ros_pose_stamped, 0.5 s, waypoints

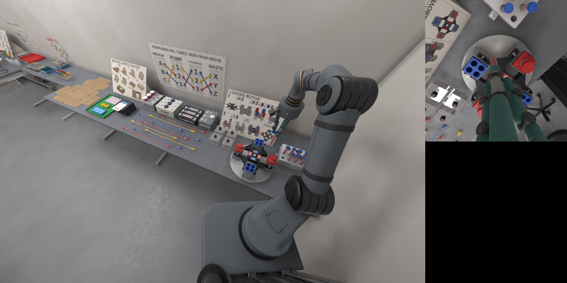R 513 -210 1047, 0 0 -100, -59 -81 0, 19. Base. Camera 15 166 1632, 61 -3 -79, -5 -100 0
pose: {position: {x: 0.5128, y: -0.2097, z: 1.0472}, orientation: {x: 0.951, y: -0.309, z: -0.001, w: 0.002}}
gripper: {position: 0.0195}
base: {forward: 0.0000, left: 0.0000, turn_left: 0.000}

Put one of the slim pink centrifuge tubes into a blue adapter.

pose: {position: {x: 0.5477, y: -0.1436, z: 1.0426}, orientation: {x: 0.951, y: -0.309, z: 0.000, w: -0.001}}
gripper: {position: 0.0141}
base: {forward: -0.0005, left: 0.0004, turn_left: 0.000}
